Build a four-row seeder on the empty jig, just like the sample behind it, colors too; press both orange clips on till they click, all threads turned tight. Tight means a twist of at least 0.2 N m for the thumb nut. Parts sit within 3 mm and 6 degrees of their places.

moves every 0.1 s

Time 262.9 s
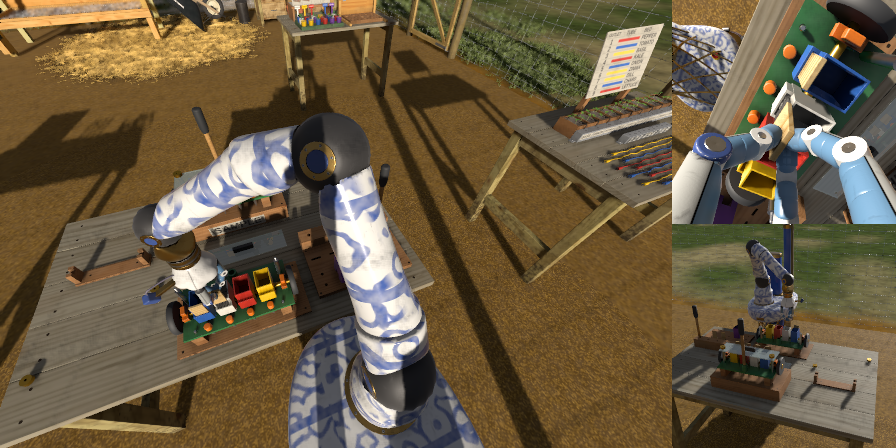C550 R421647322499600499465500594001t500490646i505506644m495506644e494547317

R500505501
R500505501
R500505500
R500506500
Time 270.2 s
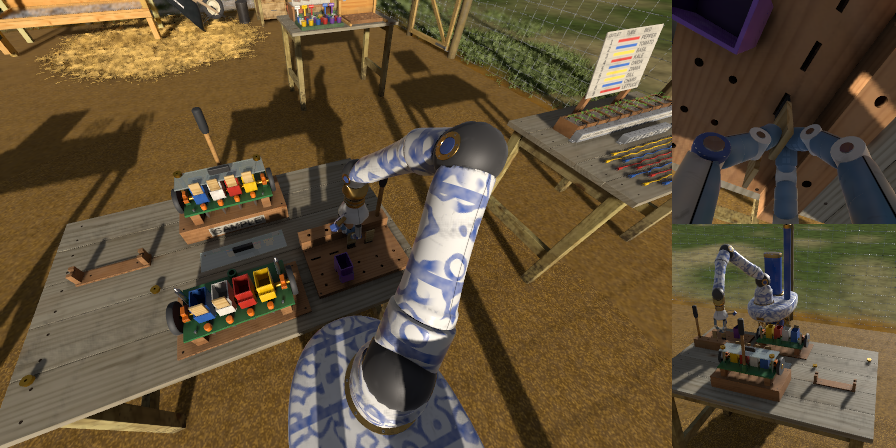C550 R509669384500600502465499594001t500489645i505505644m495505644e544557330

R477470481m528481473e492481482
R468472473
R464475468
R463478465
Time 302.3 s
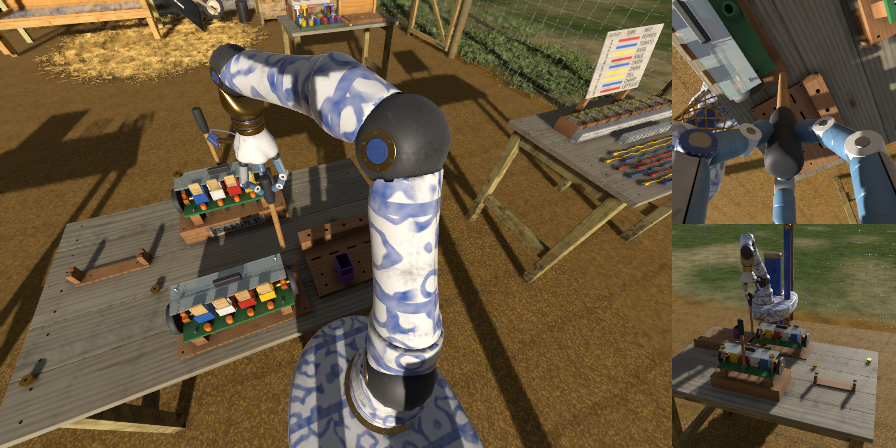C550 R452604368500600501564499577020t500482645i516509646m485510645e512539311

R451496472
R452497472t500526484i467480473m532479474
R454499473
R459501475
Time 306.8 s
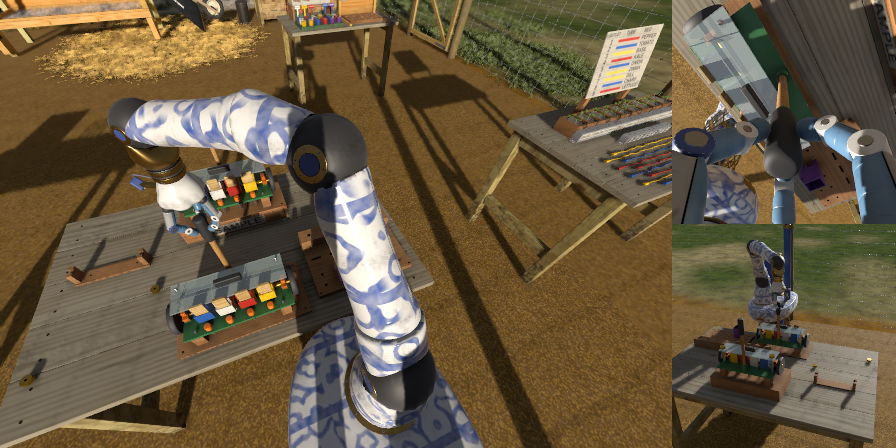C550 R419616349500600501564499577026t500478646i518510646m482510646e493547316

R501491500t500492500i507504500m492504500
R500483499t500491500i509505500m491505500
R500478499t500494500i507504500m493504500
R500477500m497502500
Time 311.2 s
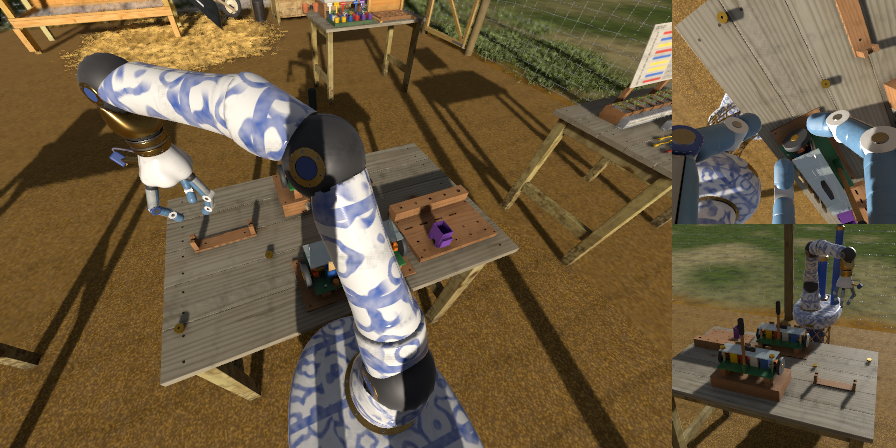C550 R419601349500600501564499577044t500470646i526515646m474515646e492546314

R496510496500490500500i499499500m501499500
R490521491500480500500t500501500i497498499m503498499
R486531487500470500500t500509498i488493496m512493496
R483536485499464500500t500500501i499500500m501499500
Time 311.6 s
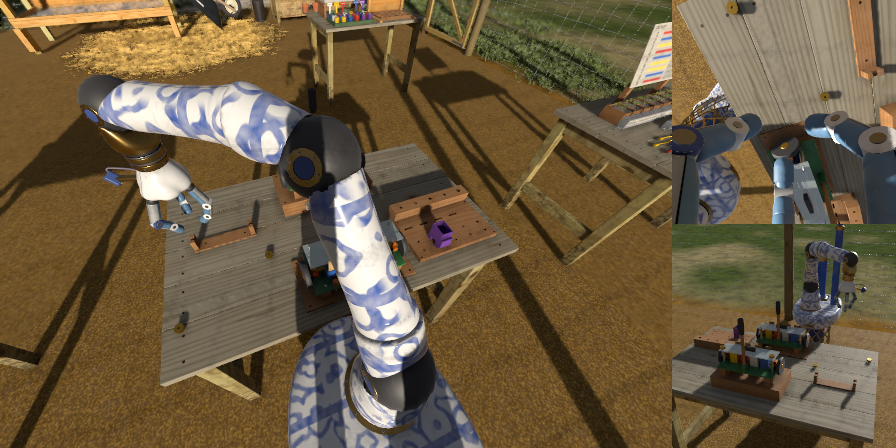C550 R415609345501600501542499591037t500472646i523513645m477513645e491547315

R482539484499461500500t500507498i491495497m509495497
R481540484500460501500t500497501i505503502m495503502e490515514
R482540483500460501500t500498501m496503502e489517515
R482539483499461501500
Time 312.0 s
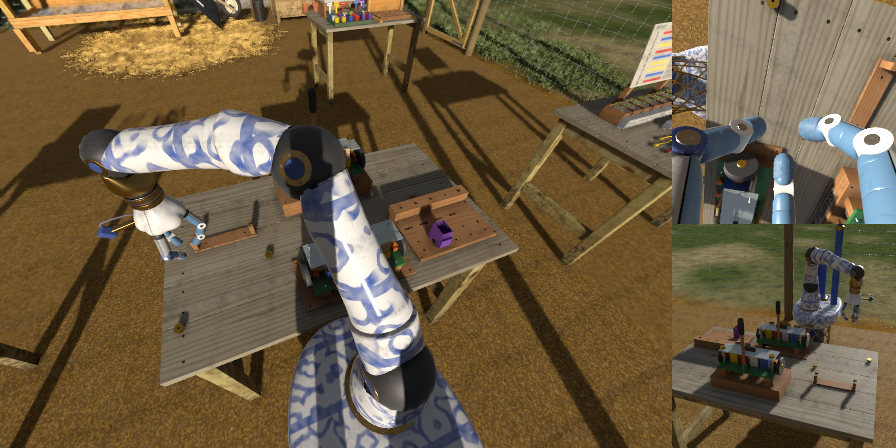C550 R407626339501600501485499599034t500474646i521512645m479512645e486553321

R482540483499461500500
R482540484500461500500
R482540483500461501500
R482540483500460501500e482526511
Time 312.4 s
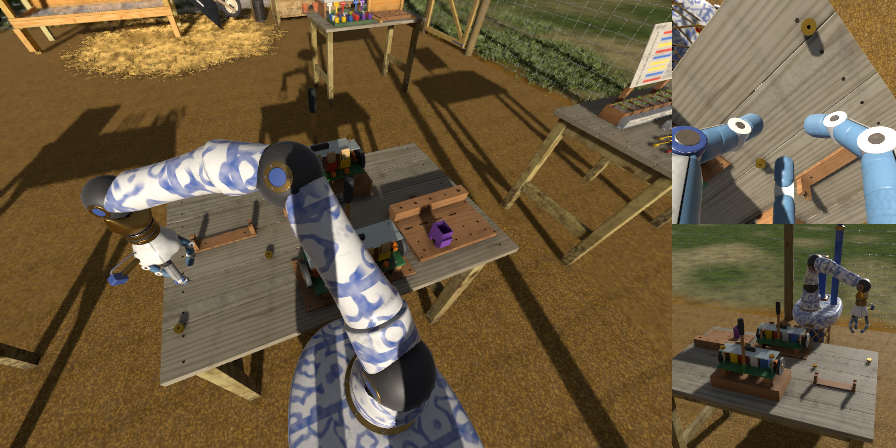C550 R400643332501600501434500575040t500472647i524514646m476514647e478562325

R482539484500461501500
R481540484499460501500
R482540483499461501500
R482540483500461501500
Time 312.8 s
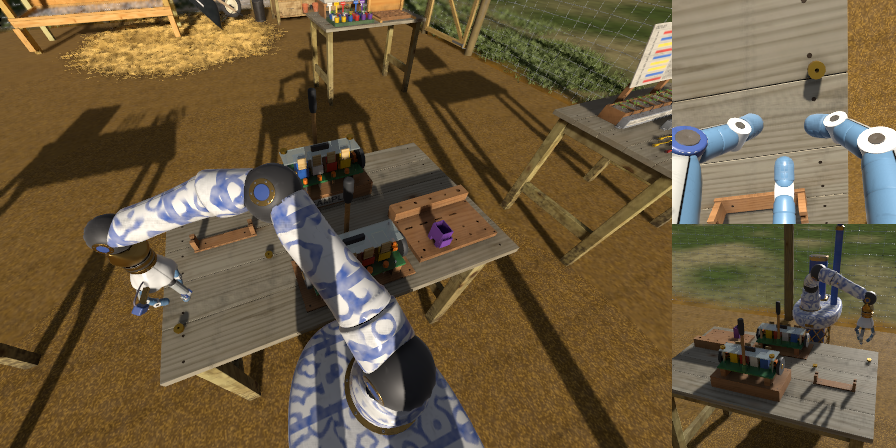C550 R392660324500600500404500526040t500472647i524514646m476514647e470574328

R482539484501461501500e479532501
R482539484500461501500
R483536485500464500500
R486531487500469501500
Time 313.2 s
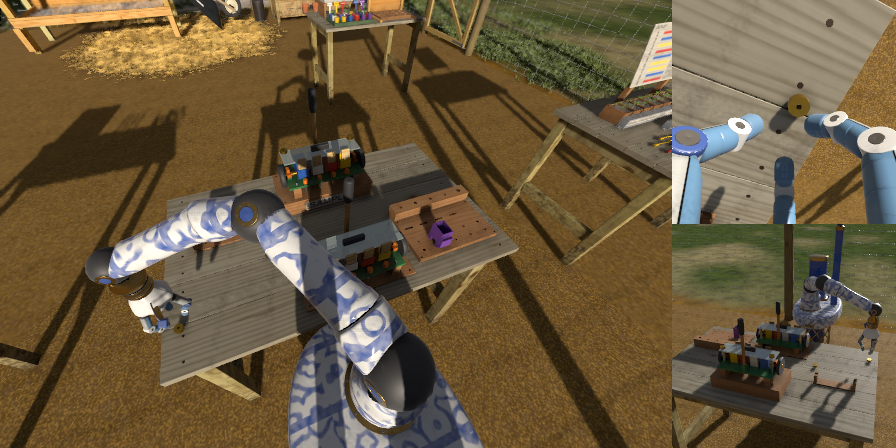C550 R384676318500600500404500471040t500472647i524514646m476514647e461588327

R489524489500476501500
R493517493500483501500
R496509496501491501500
hold
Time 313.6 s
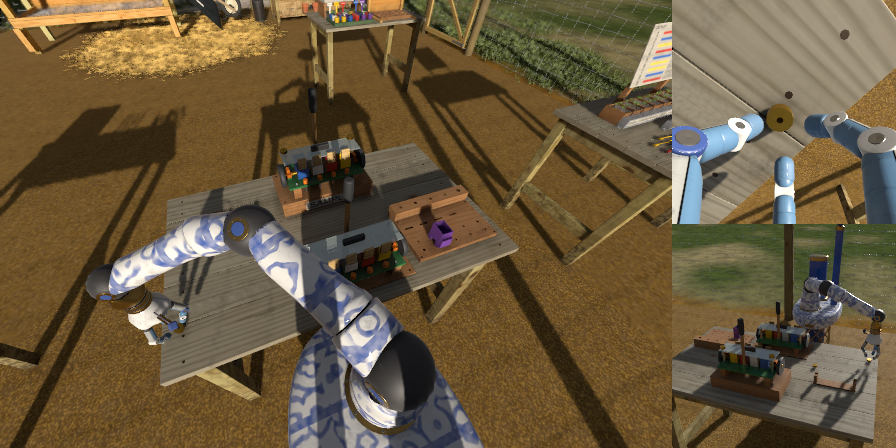C550 R381684315500600500415500447040t500472647i524514646m476514647e457594326

R500499500500500500500
hold
hold
R504508501
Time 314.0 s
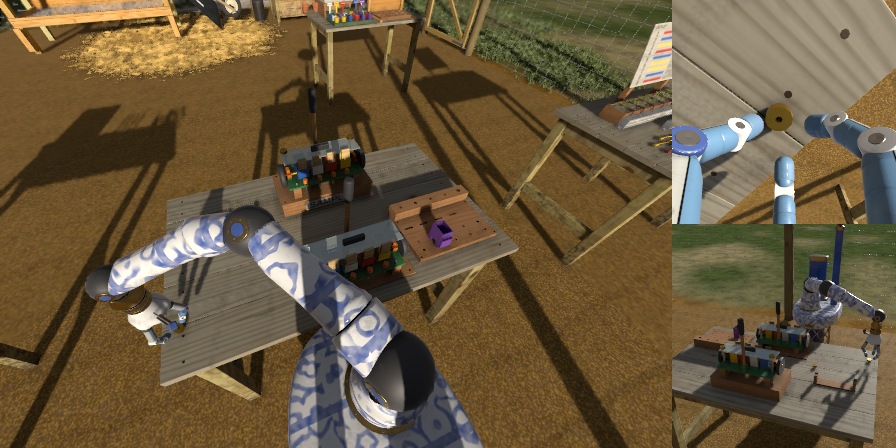C550 R381684315500600500415500447040t500472647i524514646m476514647e457594326

R506516502t500503500i499499501m502498500
R505518502t500505500i497498501m504497500
R502515500t500505500i496498500e500510503
R501509499t500505500i495497500m505498500
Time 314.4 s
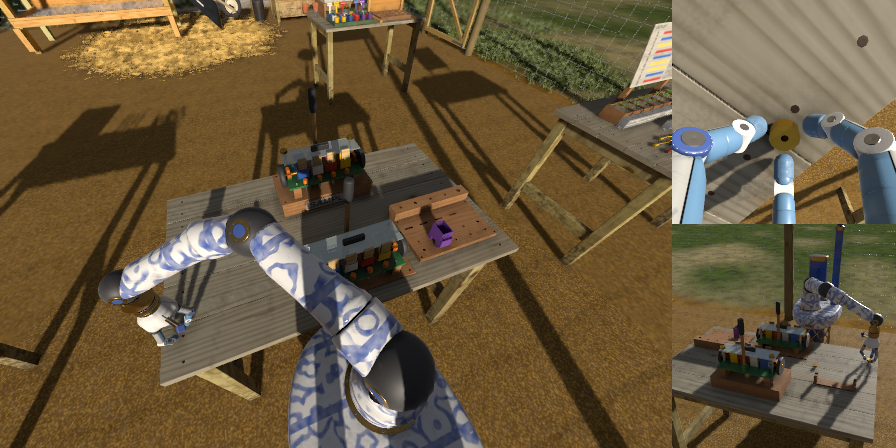C550 R382691315500600500415500447033t500476647i522513647m479512647e457597327

Rt500505500i495497500m505498500
R500500501t500505500i495497500m505498500
Rt500505500i495497500m504497500
Rt500501500i497499500m502498500
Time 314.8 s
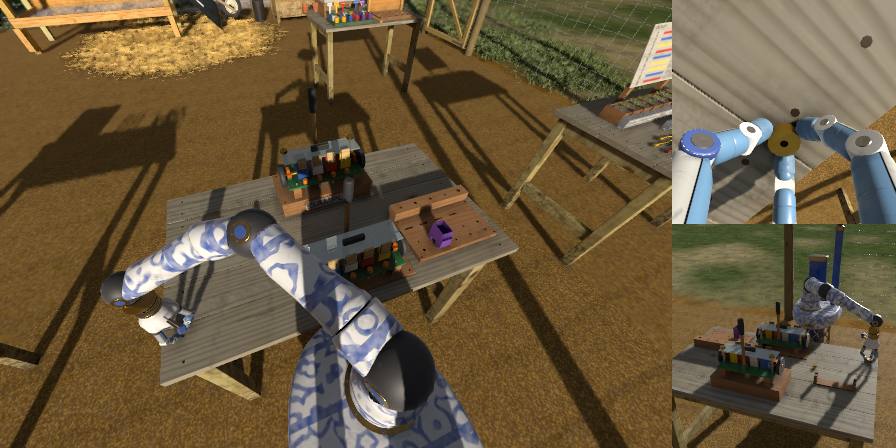C550 R382692315500600500415500447023t500481647i518510647m483510647e457598327

Rt500505498i493496497m506496497
Rt500510495i487493493m512492493
Rt500514493i483490490m517490490
R501498500
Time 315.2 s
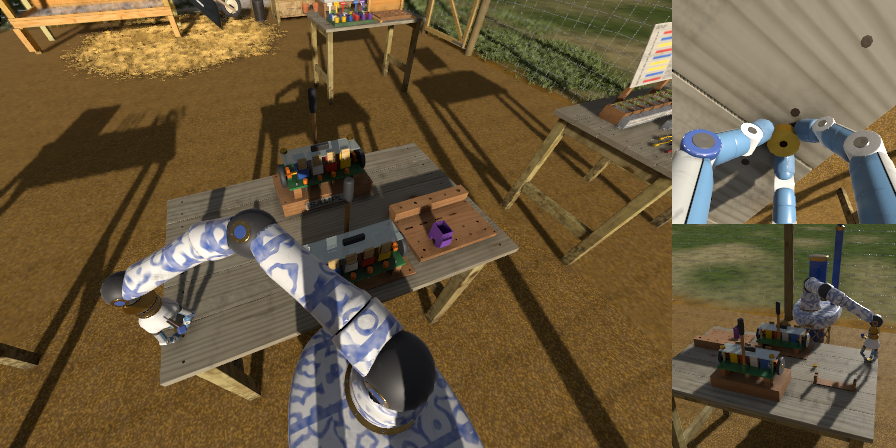C550 R382692315500600500415500447020t500482646i516510646m484509646e457598327

R503490501500495500500i485490491
R508481504500488500500
R522476511500479500500m515490491
R536474518500473500500
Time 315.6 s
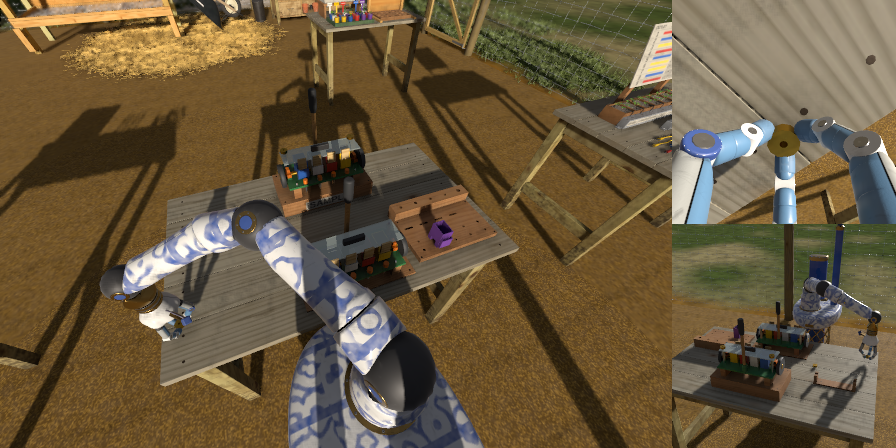C550 R387685317499600500425500434020t500482646i516509646m485510646e462593330

R546476523500471500500e543475528
R548478524499473499500e547479527
R550478525499474499500e549481524
R550478525500474499500e550481520
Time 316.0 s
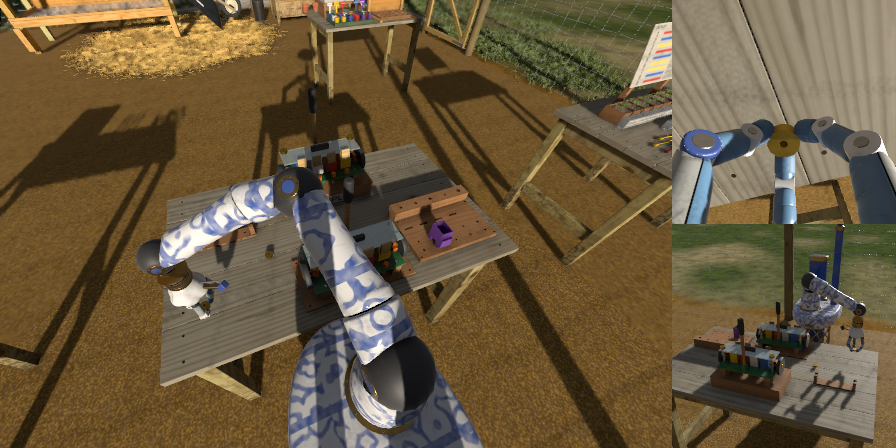C550 R406676327499600500457500410020t500482646i516509646m485510646e481583341

R550479525500474499500e550483516
R550479525500474499500e552484512
R550479525499474499500e553487509
R550479525499475499500e553490506
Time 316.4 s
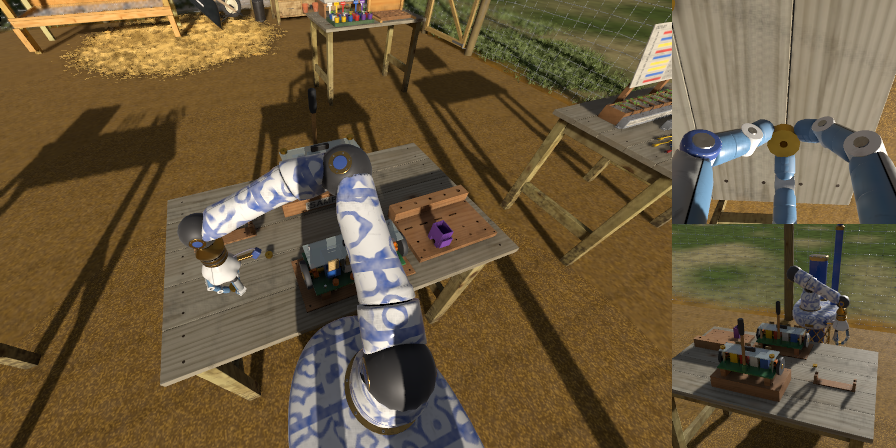C550 R427667337498600500493500400020t500482646i516509646m485510646e503576346

R550480525500475499500e554492503
R550480525500475499500e553494500
R550480525500475499500e553496497
R550480525499475499500e552498494
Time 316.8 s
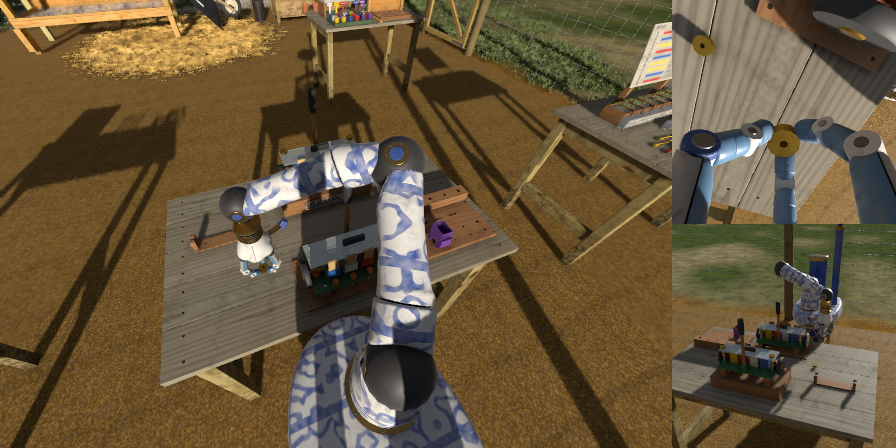C550 R447659347498600501529501404020t500482646i516509646m485510646e526573346

R550481525500475499500e551501492
R547482524500476499500e547503490
R540485521500480499500m514490492e538504490
R534488517500483499500
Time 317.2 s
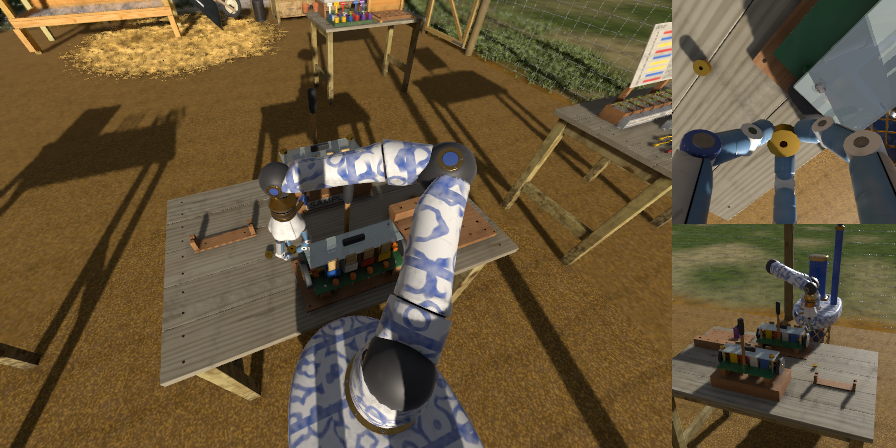C550 R467651357499600500559501419020t500482646i516509646m485510646e546573342

R526491513500487499500
R519493510500490499500
R510497506
hold
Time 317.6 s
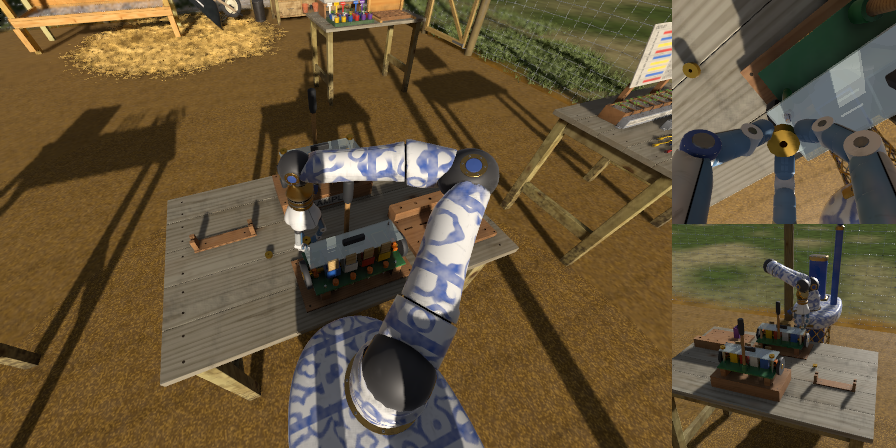C550 R475648361499600500570501429020t500482646i516509646m485509646e553574340

hold
R500499500
hold
R500502500
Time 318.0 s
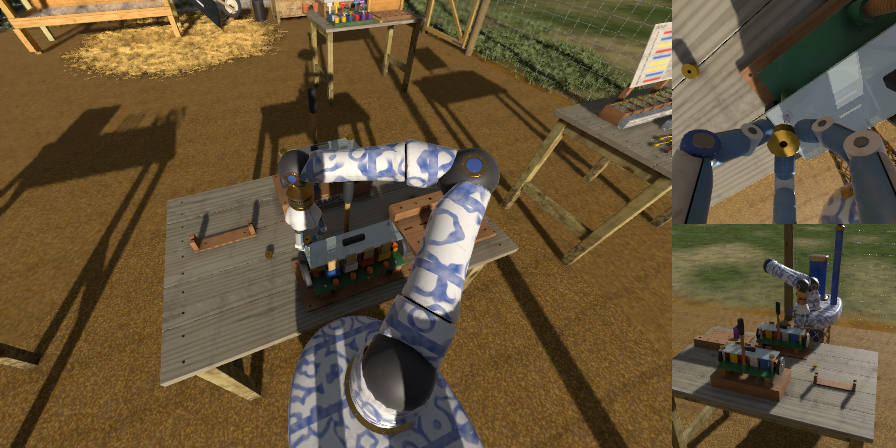C550 R475648361499600500570501429020t500482646i516509646m485509646e553574340

R501504500
R501505500i486489492m514489492
R502506500
R501506499
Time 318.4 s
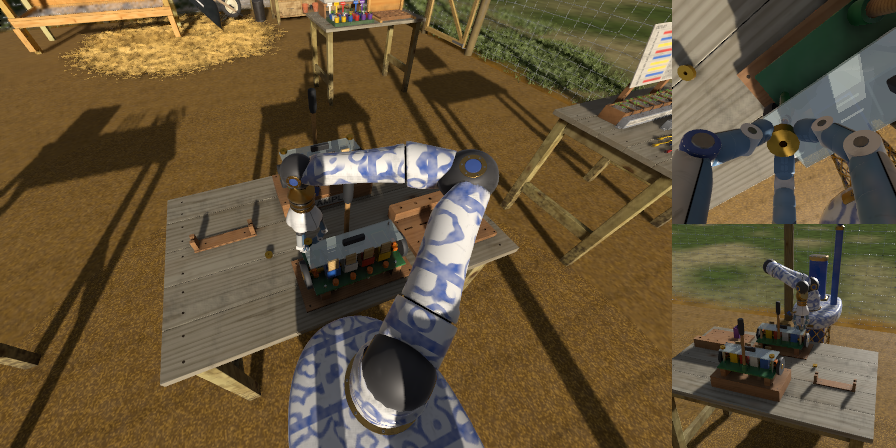C550 R476651361500600500570500429020t500482646i516509646m485509646e554575340

R501505499
R501505500
R501505500
R500505500
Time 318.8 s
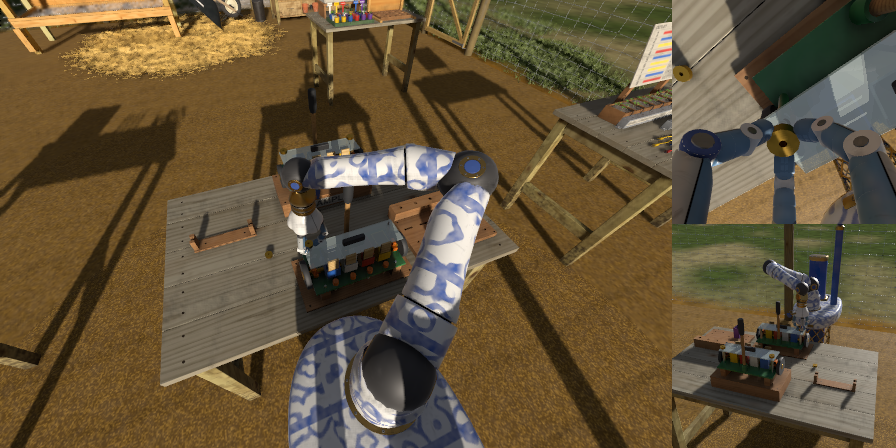C550 R476653361499600500570501429020t500482646i516509646m485509646e554576340

R500504500
R500504500
R500503500
R500502500
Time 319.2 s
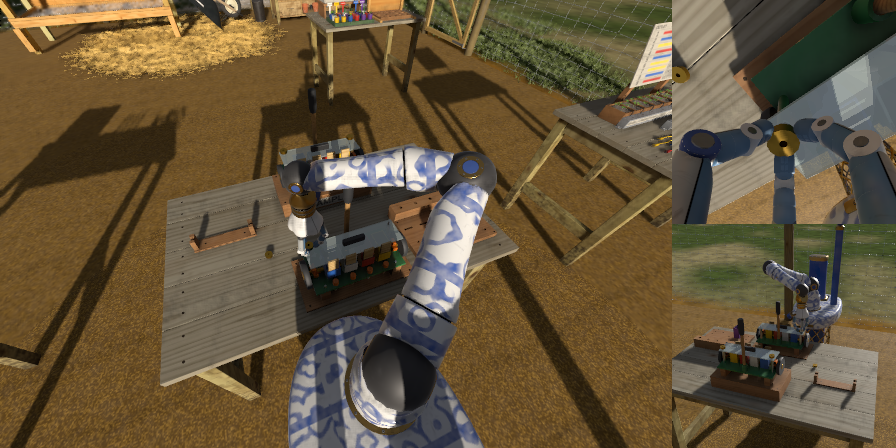C550 R476655361500600500570500429020t500482646i516509646m485509646e554576341

hold
hold
R500500500500523500500i486490492m512489493e498495498
R500500500500548500500t500512494i487491492m511490493
R500500500500559500500i488491493m511490494e493481492
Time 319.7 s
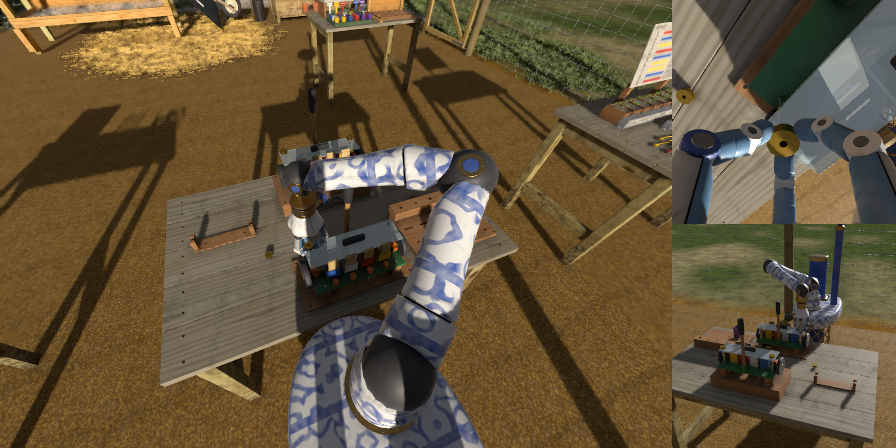C550 R476655361499600500553501415020t500482646i516509646m485509646e553574339

R500500500500560500500t500511495m510491494
R500500500500560500500i489492494
R500500500500560500500e489479489
R500500500500560500500
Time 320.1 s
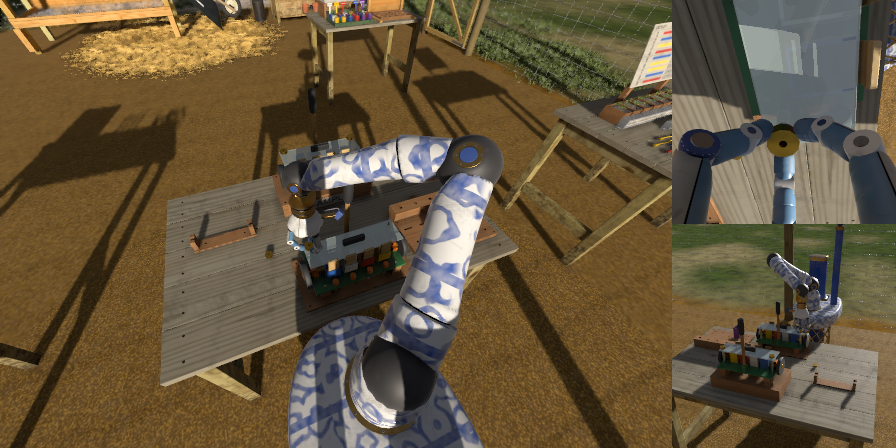C550 R476655361500600501459500409020t500482646i516508646m485509646e549565335

R500500500500559500500t500511495m509491494
R500500500500560500500e486480488
R500500500500560500500
R501500500500560501500
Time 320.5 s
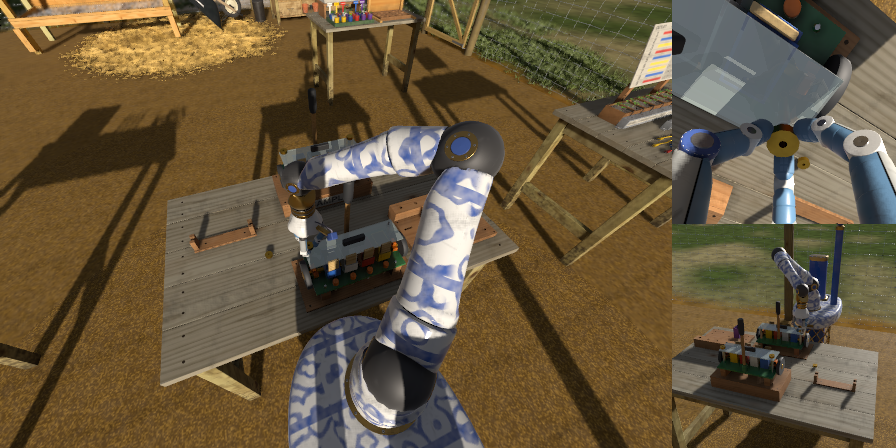C550 R476655361500600500404500472021t500482646i516509646m484509646e542556330

R500500500500560500500e483482486
R501500500500560500500
R500500500500560500500
R500500499500560500500e482486487
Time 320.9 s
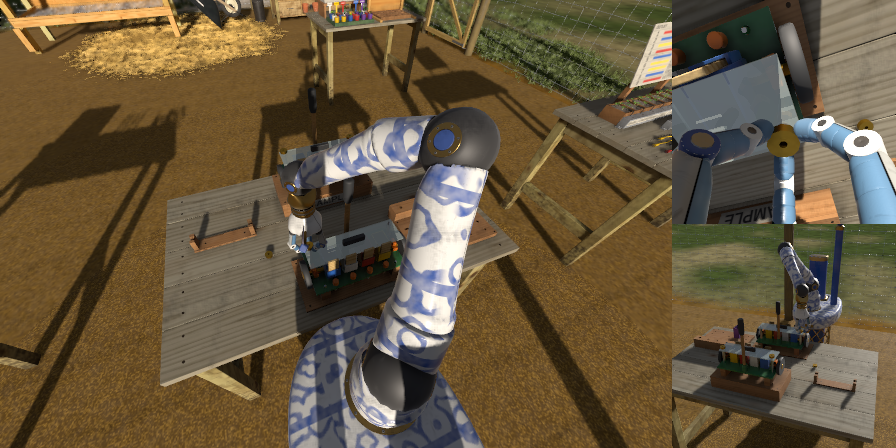C550 R476655361500600500417500555021t500482646i516509646m484509646e534548324

R500500499500559500500
R501500499500559500500
R500500499500560500500e483490489
R500500499500560500500
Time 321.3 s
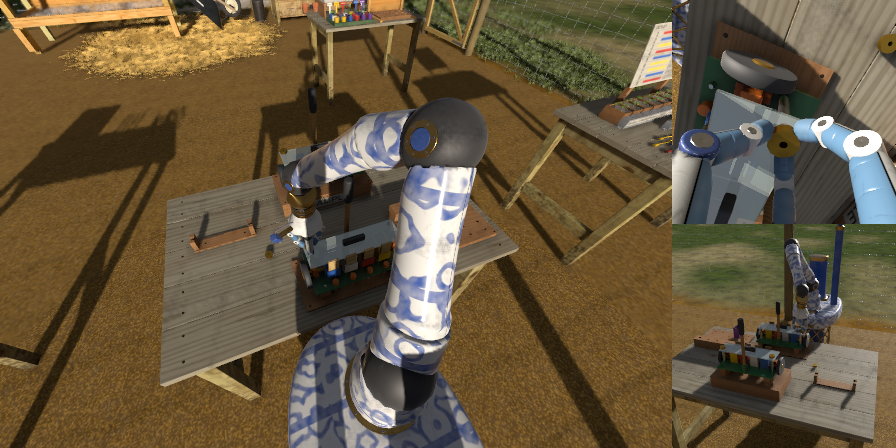C550 R476655361500600500488500599021t500482646i516509646m484509646e527544319

R500500499500560500500
R500500499500560500500
R500500499500560500500e487495492
R500500499500559500500
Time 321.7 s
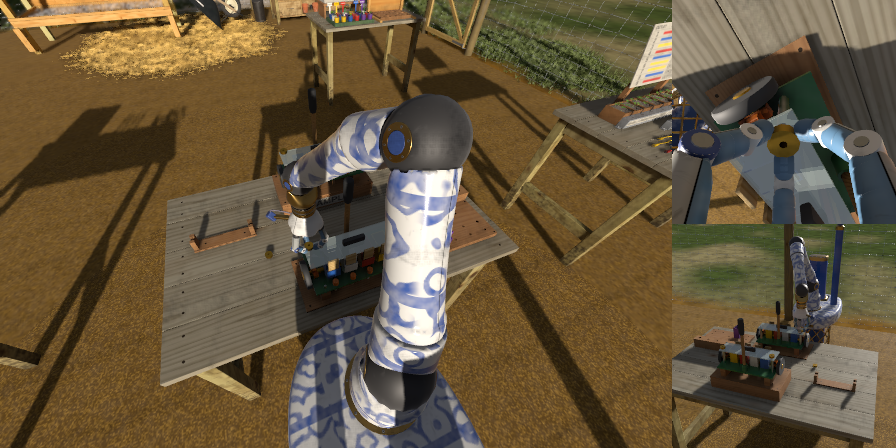C550 R476655361499600500568500573021t500482646i516509646m484509646e520541315

R499500499500560500500
R499500499500560500500
R499500499500559500500
R499500499500559499500e490498495
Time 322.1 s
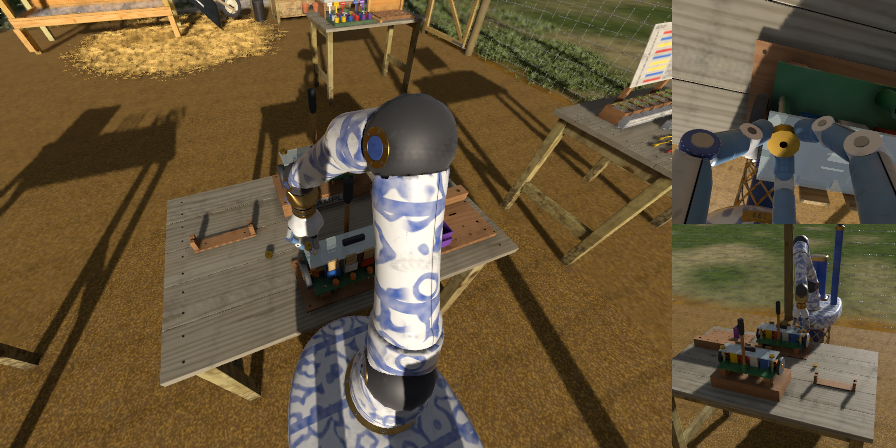C550 R476655361499600500600501495021t500482646i516509646m484509646e514539312

R499500499500558499500
R499500499500547500500
R499500499500535500500e488499494
R499500499499529500500e481499491
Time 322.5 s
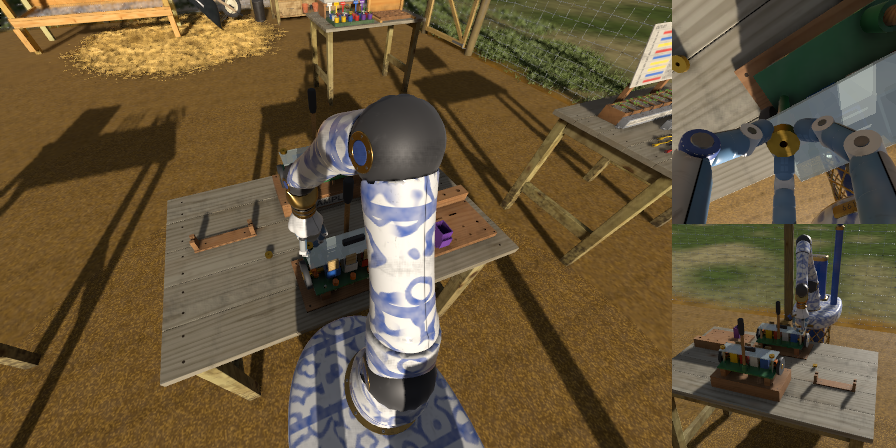C550 R476655361499600501573501432021t500482646i516509646m484509646e510538309

R499501499499528500500
R499501499500528500500i489493494m508491495
R499501499500529500500
R499501499499529499500
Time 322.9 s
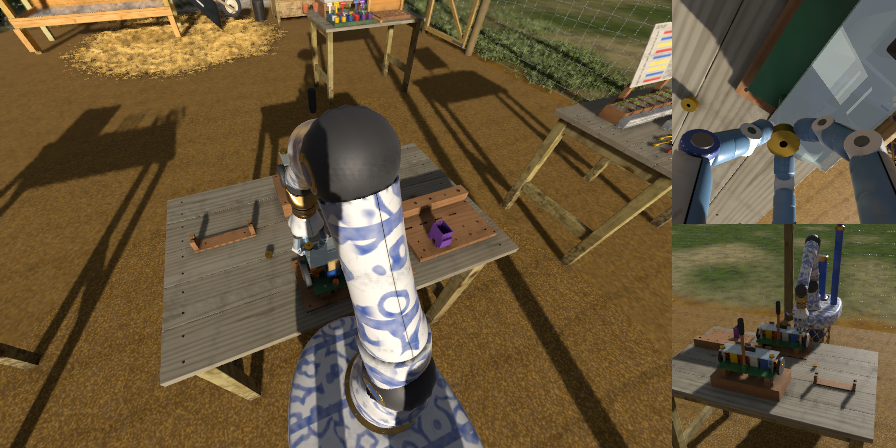C550 R476655361499600500539501408021t500482646i516508646m485509646e497538303

R499501499499528499500t500510496i490494495m507492496
R498501500500520499500t500504498i496497498m503496498
R498500500501510500500t500499500i500500501m500501500
R499501500500503500500i500501500m499500500
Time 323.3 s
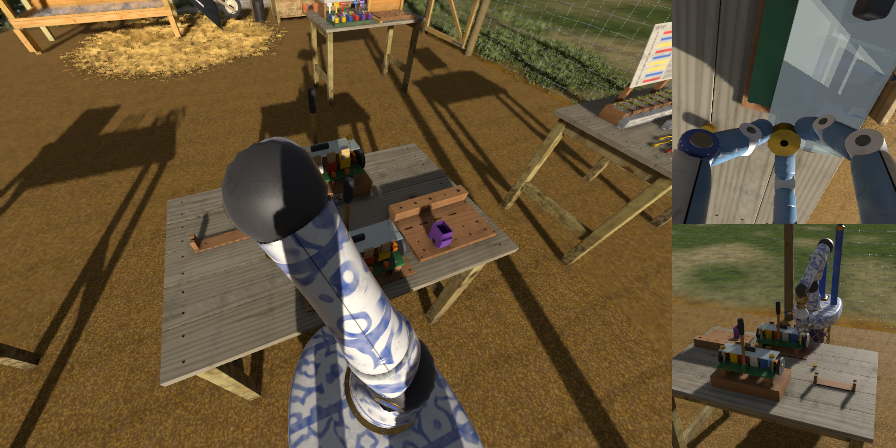C550 R476655361499600501510501401022t500481646i518509647m485510646e481542296

Rt500498500i500501500m498500500
Rt500498500i501501499m497501500
Rt500496500i502501499m496502500
Rt500497500i502501499
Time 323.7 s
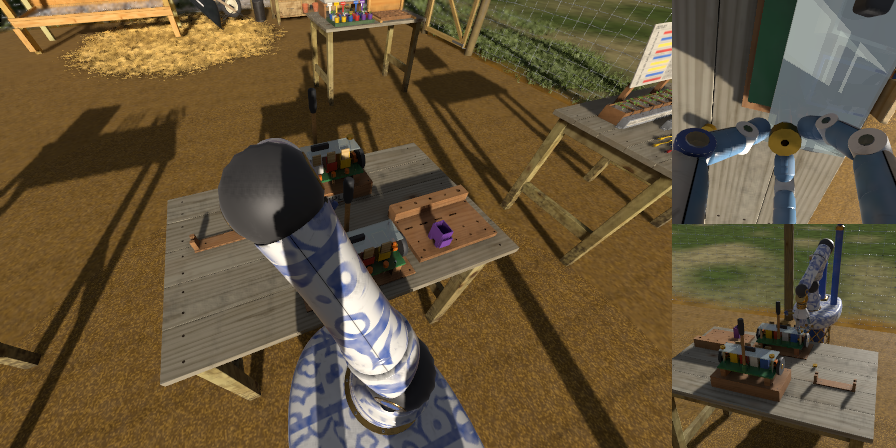C550 R476655361499600500510500400027t500478646i520510646m482511646e481543296

Rm498501500
R500500500500493500500i501501500e494502497
R501499500500471500500t500499500m499500500e497501498
R501500499501450500500i501501500
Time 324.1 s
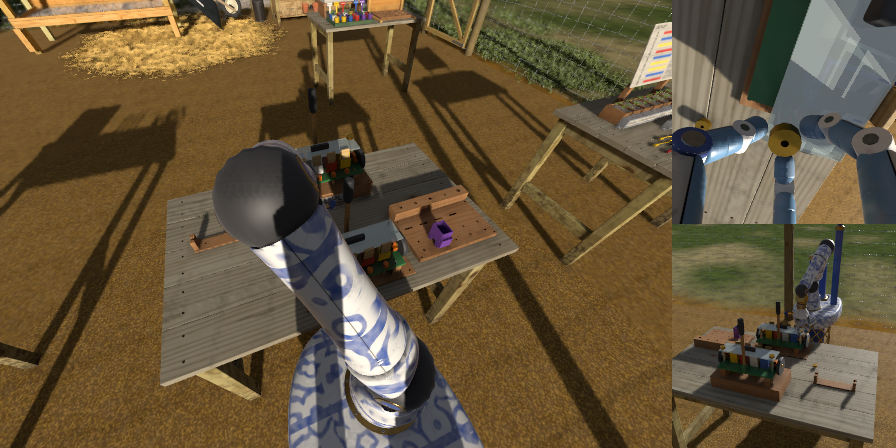C550 R476655361500600500527500404031t500476646i521511646m480512646e480543296

R501500500501441500500m498501500
R501499500500440500500
R501499500500440500500
R501500501501440501500
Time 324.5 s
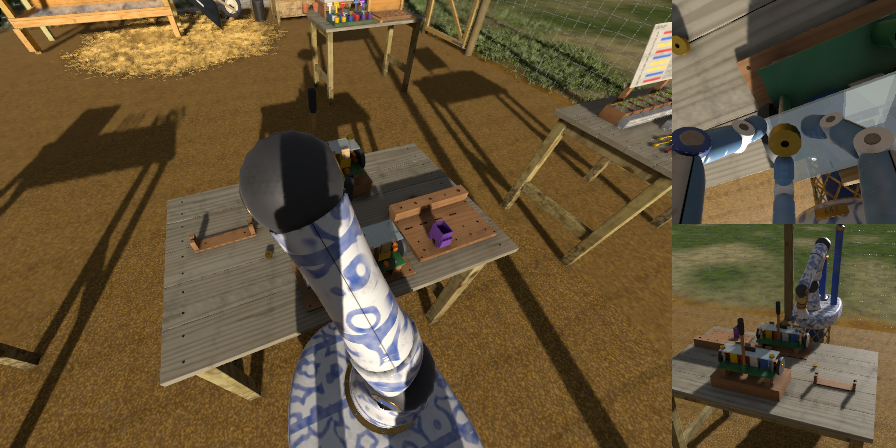C550 R477655361500600500591500458034t500475646i522512646m478513646e486541298

R501500500501440501500
R501499500500440500500
R500499500500440500500
R500500500500440501500
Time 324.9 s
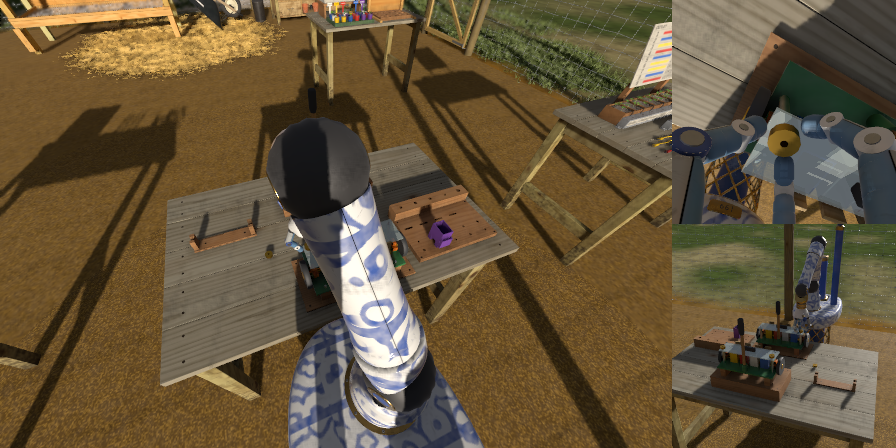C550 R477655361500600500590500543034t500475646i522512646m478513646e492539301

R500500500500440501500
R500499500500440500500
R500499500501440500500
R500500500500441500500
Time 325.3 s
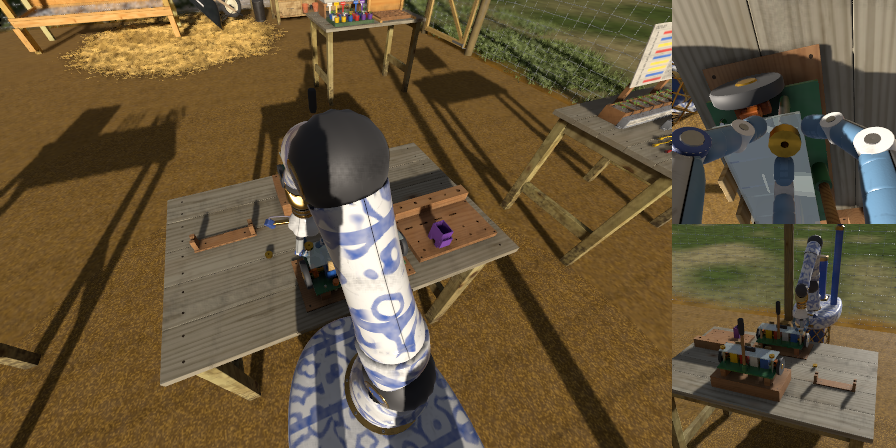C550 R477655361500600501525499597034t500475646i522512646m478513646e497538303

R501500500500440500500
R500500500500439500500
R500500500500440501500
R500500500500440501500
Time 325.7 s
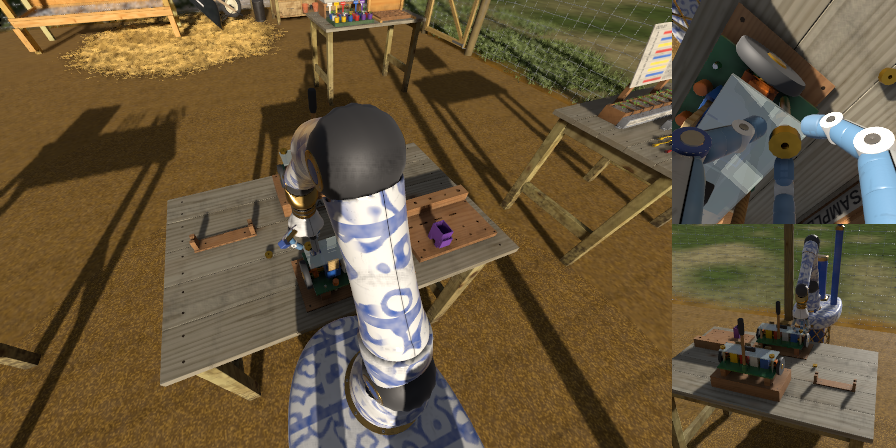C550 R477655361500600500442499581034t500475646i522512646m478513646e501538305

R500500500500440500500
R500499500500440500500
R500499500500440500500
R501500500500440500500
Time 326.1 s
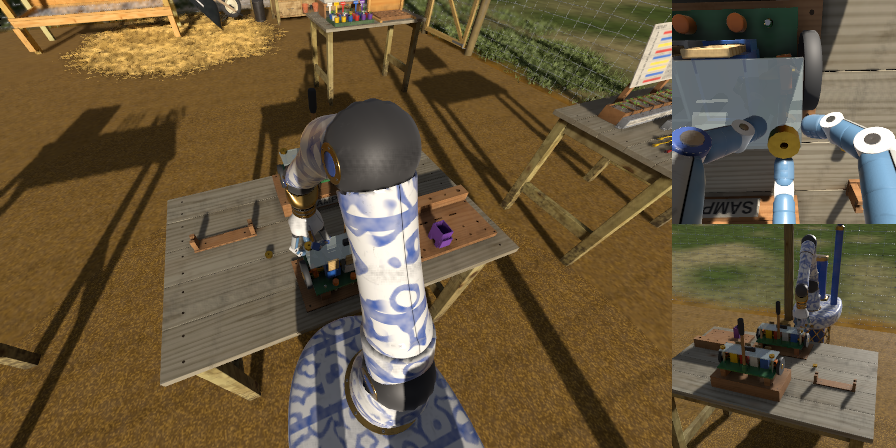C550 R477655361500600500400500508034t500475646i522512646m478513646e505538307

R500500500500440500500
R500500500500440501500
R500500500500440501500
R501500500501440500500
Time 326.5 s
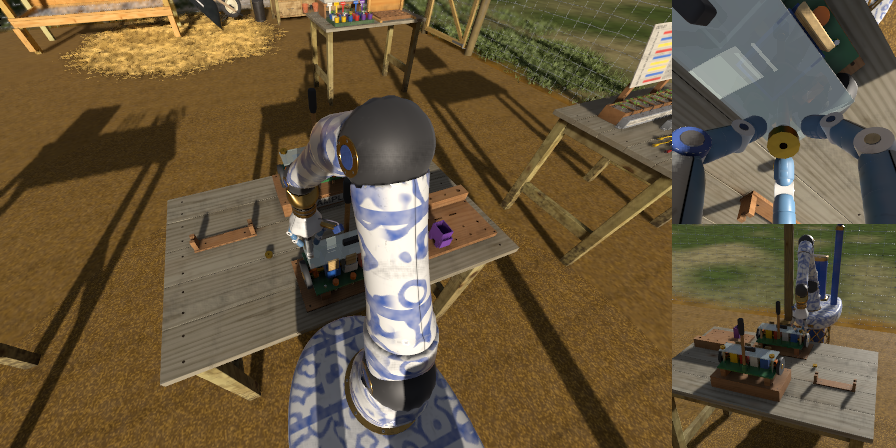C550 R477655361499600500430499428034t500475646i522512646m478513646e509538309

R500500500501440500500
R500500500500439500500
R500500500500440500500
R501500500500443500500t500503500i497499500m502499500
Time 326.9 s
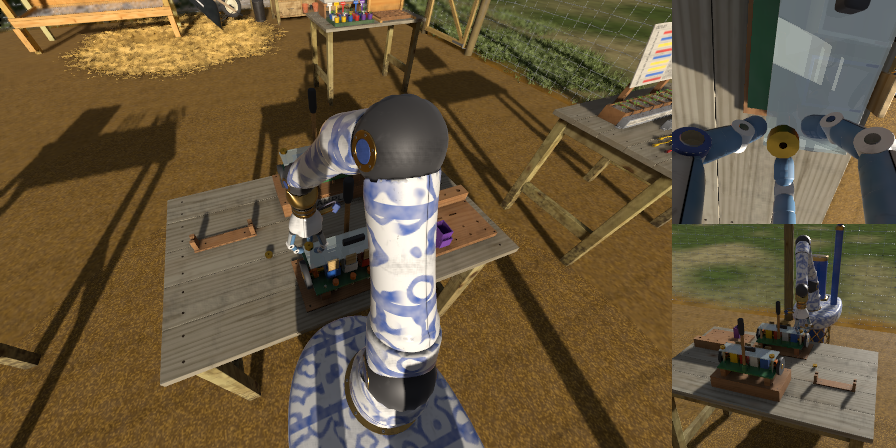C550 R477655361500600500510500401034t500475646i522512646m478513646e513539311

R501500500500451500500t500505500m503498500e513502507
R501500500500459500500i497499500e524506514
R500500500500465500500t500505500i497498500m503498500e540513524
R500499500500477501500t500499500i497498501m503498501e535513520
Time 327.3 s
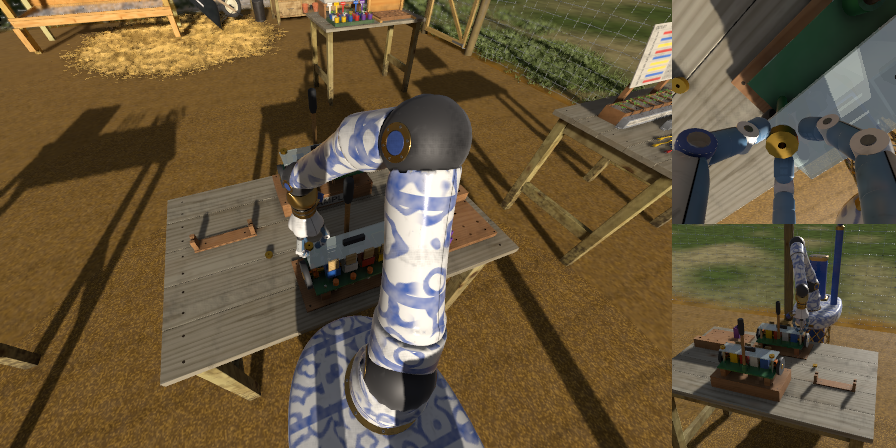C550 R477655361501600500568500426027t500479647i519511646m481511646e523542317

Rt500499500i497498501m503498501
Ri496498500m499501500
R500500500i495497500
Rt500502499i498499499m502499499
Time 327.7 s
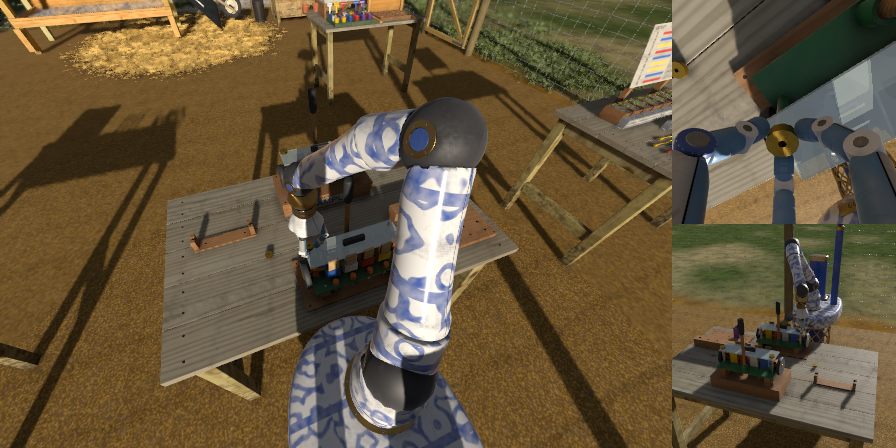C550 R477655361500600500573501432025t500478647i516509647m482511647e527544319

Rt500505498i494497497m507496498
R499500500500503500500t500507498i494496496m510494497
R500500500500522500500t500505498m507496497e501501501
R500500500500544500500t500506498i493496496m507495497
